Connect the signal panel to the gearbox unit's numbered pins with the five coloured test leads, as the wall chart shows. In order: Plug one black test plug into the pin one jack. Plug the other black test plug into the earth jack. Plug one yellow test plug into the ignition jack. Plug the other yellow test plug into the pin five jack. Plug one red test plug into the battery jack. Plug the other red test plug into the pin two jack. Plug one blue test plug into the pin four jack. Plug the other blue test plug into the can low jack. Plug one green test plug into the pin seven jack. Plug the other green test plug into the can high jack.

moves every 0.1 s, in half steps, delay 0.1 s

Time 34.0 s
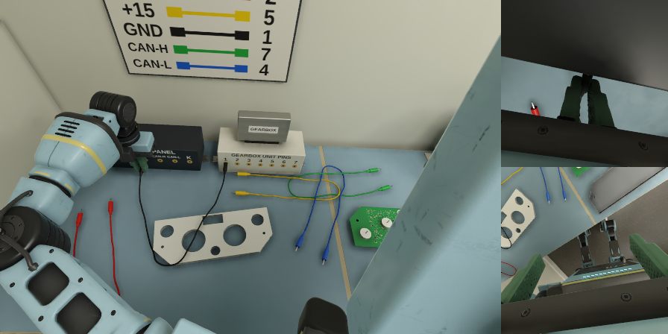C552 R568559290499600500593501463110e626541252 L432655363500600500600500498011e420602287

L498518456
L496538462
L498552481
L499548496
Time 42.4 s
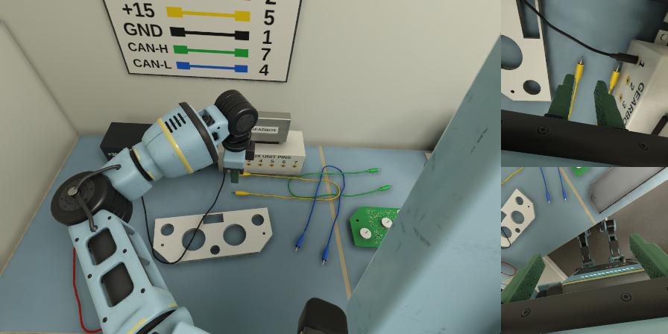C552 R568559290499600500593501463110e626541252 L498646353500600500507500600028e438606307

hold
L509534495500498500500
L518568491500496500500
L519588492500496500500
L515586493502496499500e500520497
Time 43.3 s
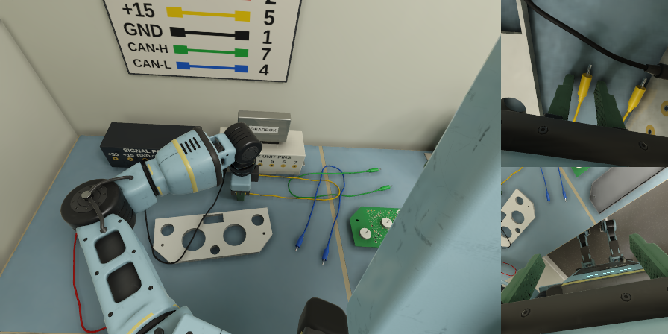C552 R568559290499600500593501463110e626541252 L502666351500600501504499600028e439612306

hold
L499508498500500500472
hold
L498508501500500500500
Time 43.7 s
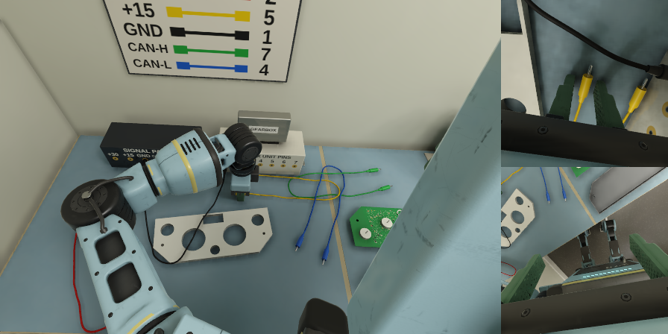C552 R568559290499600501593501463110e626541252 L502666351500600500504500600019e439612306

hold
hold
hold
L498504504
L498476504
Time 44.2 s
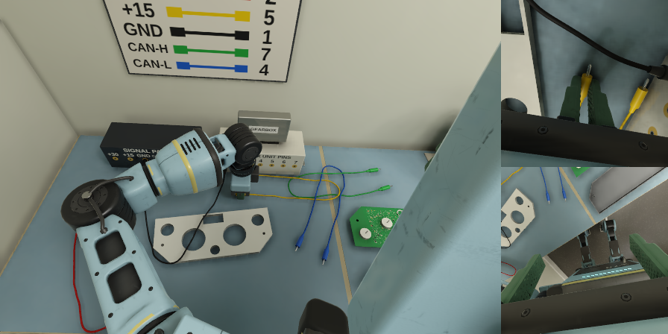C552 R568559289499600501593501463110e626541252 L502666351500600500504500600011e439612306

L498440504
L493402501500506500500
L482382499500514500500
L464380500500526500500
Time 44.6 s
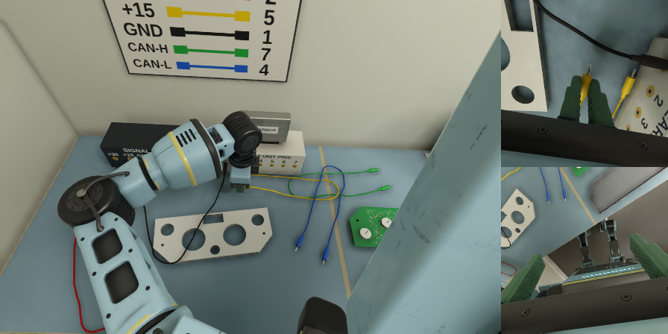C552 R568559290499600500593501463110e626541252 L501655352500600500505500600011e439609307

L446388502500538500500
L431396503498550501500e474462480
L418406503498556501500
L401428504500562500500
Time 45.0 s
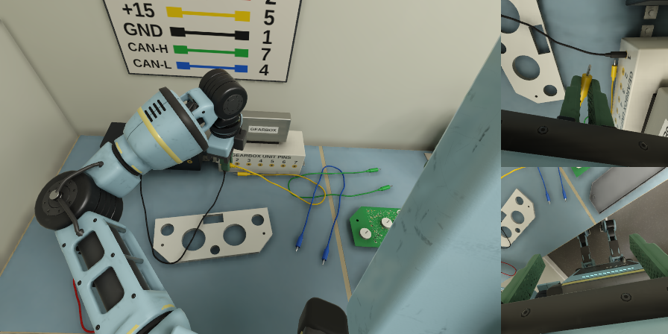C552 R568559290499600500593501463110e626541252 L491631352501600500532500595011e435601304

L388456504501568502500
L380490505501568502500
L380520505501564502500
L382546506501560502500
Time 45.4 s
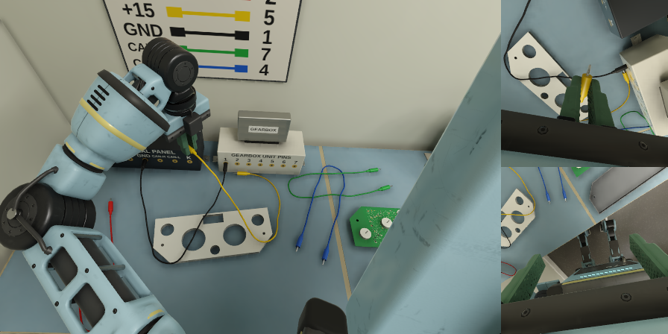C552 R568559290499600500593501463110e626541252 L468620352501600500572499570011e427598295

L390560505501556502500
L392566506501552502500
L394566504501552502500
L398562506501550502500
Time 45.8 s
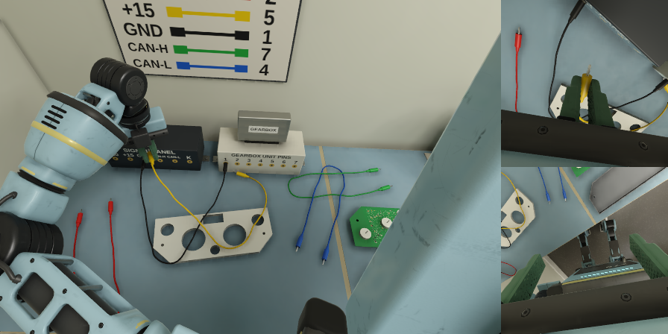C552 R568559290499600500593501463110e626541252 L446630353501600500592499539011e418599284

L408562509501544502500
L428564521501534502500
L449568532501526502500
L476564541
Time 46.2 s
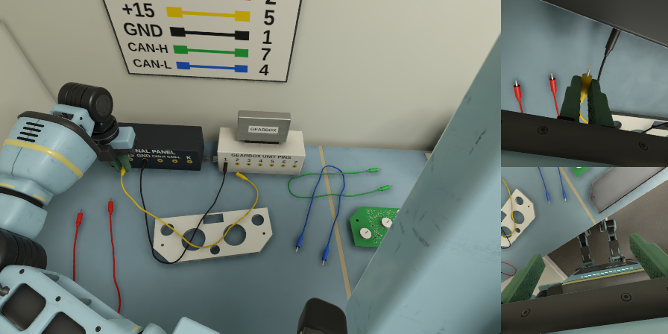C552 R568559290499600501593501463110e626541252 L424646355501600500600499504011e416600279

L494552541500506500500
L503530526
L502510509501500502500
hold
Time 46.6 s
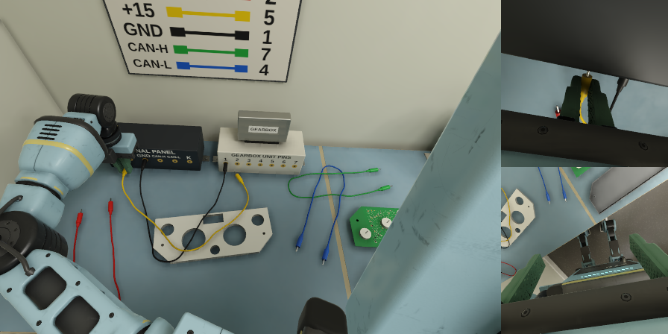C552 R568559290499600500593501463110e626541252 L421656362501600499600499497011e420603286

hold
hold
hold
hold
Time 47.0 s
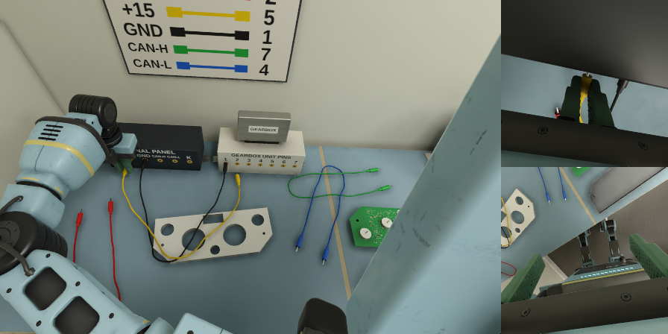C552 R568559290499600500593501463110e626541252 L421657362500600500600500498011e419603285

hold
L502500506e503494508
L501500512
L501500514
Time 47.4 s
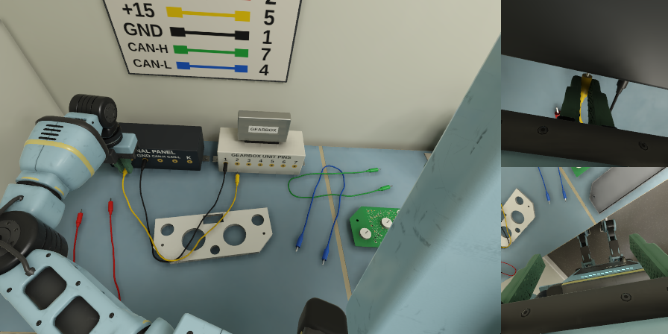C552 R568559290499600500593501463110e626541252 L421657363500600500600500498011e420602286

L500502513
L500500513
L500500513
L502498519
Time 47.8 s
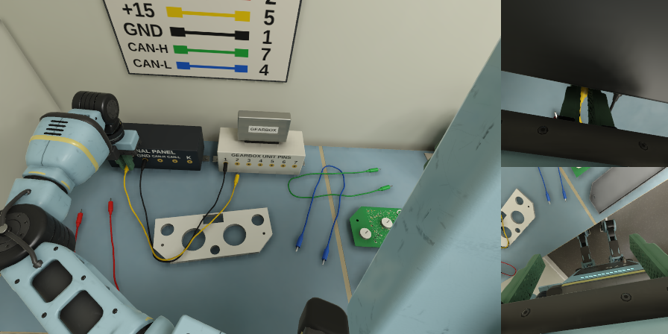C552 R568559290499600500593501463110e626541252 L421657366500600500600500498011e422603289

L501500524
L502500529
L502500532
L501500530
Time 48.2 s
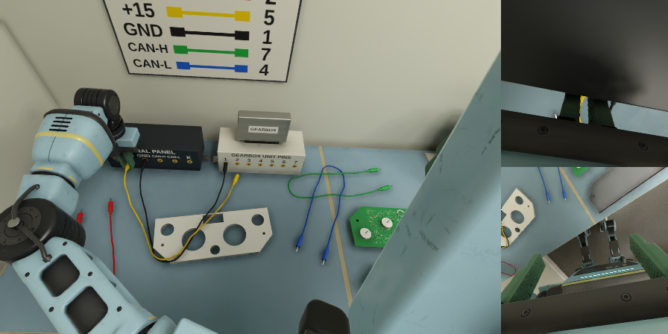C552 R568559289499600501593501464110e626541252 L421657368500600498600500498011e424604292

L502500522
L500500510
L500500497
L501500494
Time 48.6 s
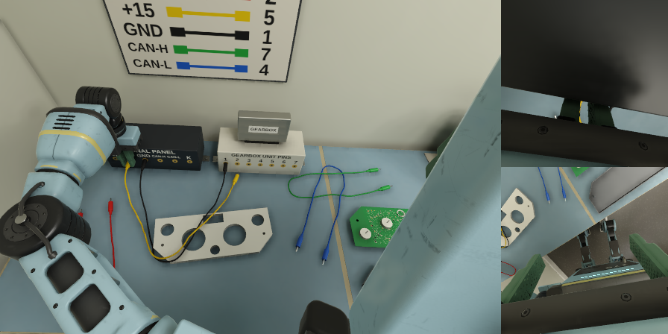C552 R568559289499600501593501463110e626541252 L421657368500600497600500498011e425604293

hold
hold
L502498499499500498517
hold
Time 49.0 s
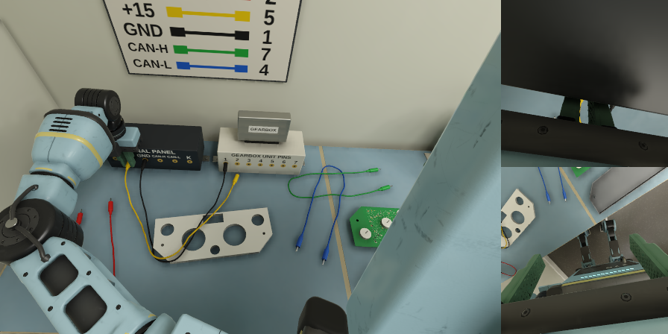C552 R568559290499600500593501463110e626541252 L421657368500600500600500498011e423603291

hold
hold
L500496500
L504472499
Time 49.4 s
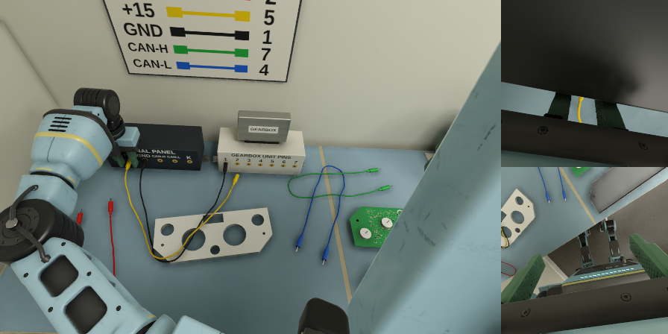C552 R568559290499600500593501463110e626541252 L421656368500600500600500498028e423603291

L512446499
L538446493500504500500
L568464490500508500500
L601484487500510500500
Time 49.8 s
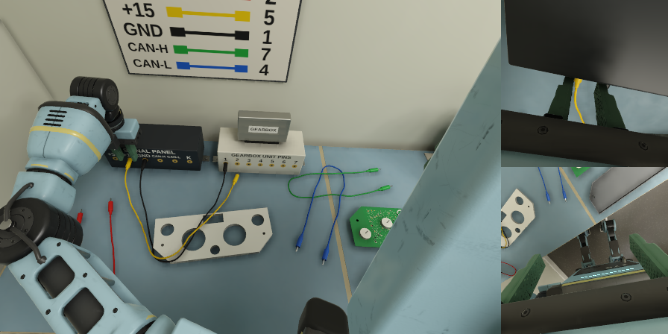C552 R568559290499600500593501463110e626541252 L425648367500600500600500497028e423602291

L622496483500510500500
L633500482500512500500e512500519
L636500479499512498500e519500524
L638500481499514498500e527504532
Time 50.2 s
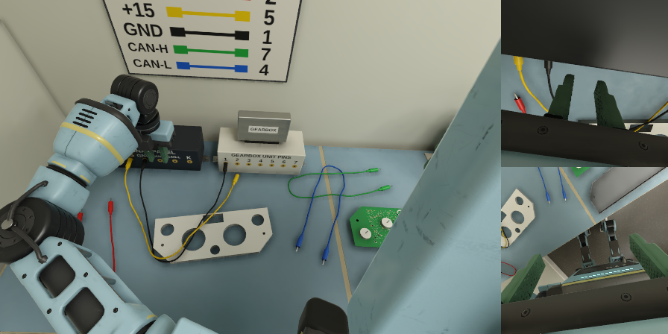C552 R568559290499600500593501463110e626541252 L449646364500600500599500489028e424602292

L635500481499514498500e536508540
L636500482500512500500e544506547
L632502483500512500500
L612500484499510498500
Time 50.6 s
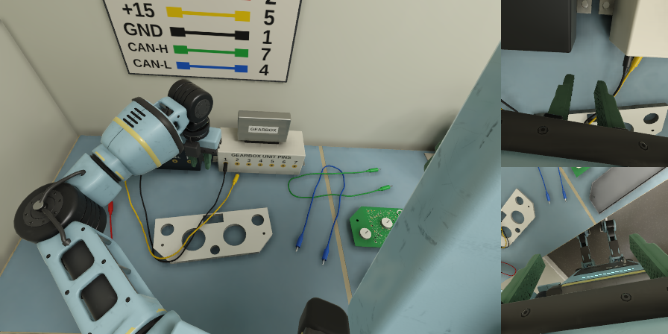C552 R568559290499600500593501463110e626541252 L478646361500600500598500479028e431603300

L584498487499508498500
L545500493
hold
hold
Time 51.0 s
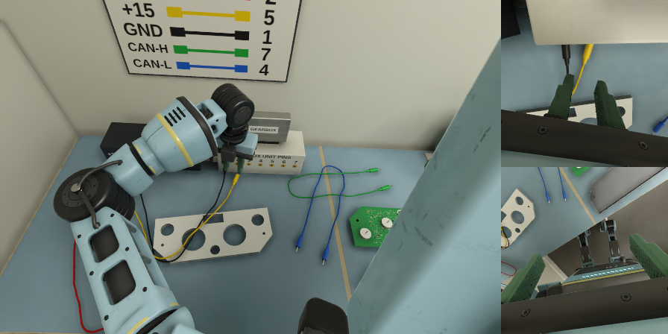C552 R568559290499600500593501463110e626541252 L496646358500600500596500474028e440605308

hold
L498510491500506503488
L496524485502512506500
L496544488504510512500
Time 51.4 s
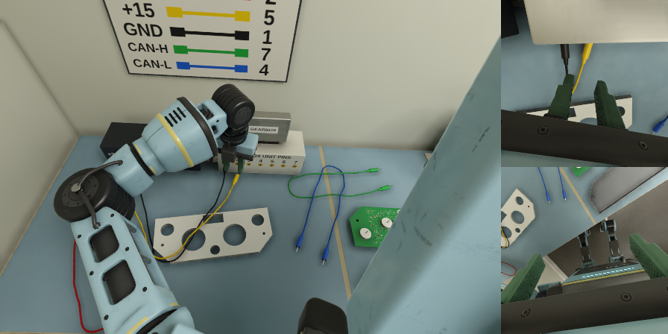C552 R568559290499600500593501463110e626541252 L496647357499600500596501472024e440605308

L495560497505504513500
L497570500503500510500
L498566501502500506500
L500552500e503510500
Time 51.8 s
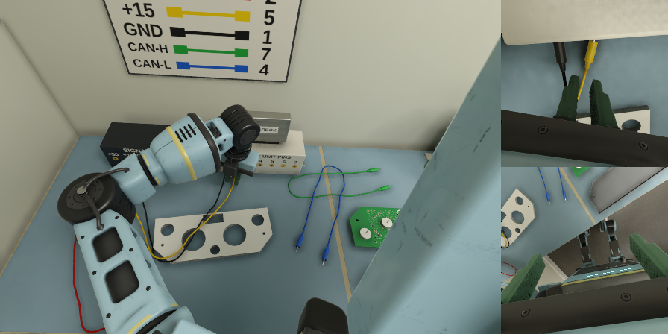C552 R568559290499600500593501463110e626541252 L496658356491600503594509468016e440608307

L500534500
L500516500
L500506500
hold
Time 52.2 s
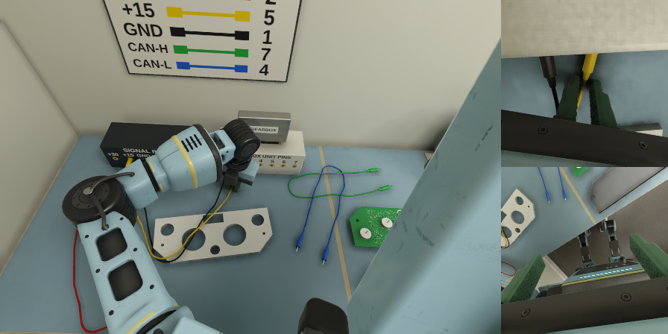C552 R568559290499600500593501463110e626541252 L496666356490599503594510468015e440610307

hold
L500504500500500500485
hold
hold
hold
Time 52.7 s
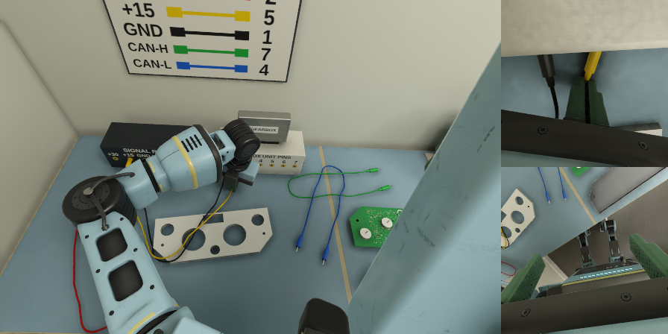C552 R568559290499600500593501463110e626541252 L496666356490599503594510468002e440610307

hold
hold
L505498491498502497500
L515488473495508491500
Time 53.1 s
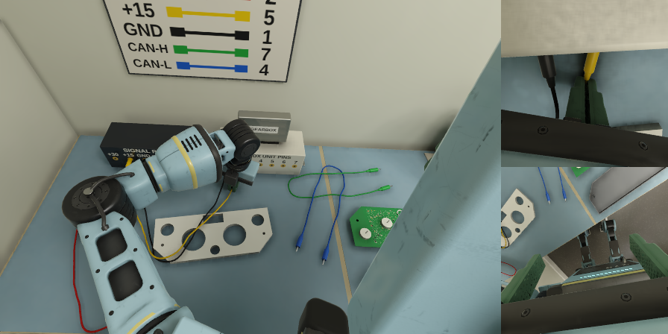C552 R568559290499600500593501463110e626541252 L496666356490599503594510468002e440610307

L522488460496512488500
L522502460496514488500
L517512469495510491500
L507508487
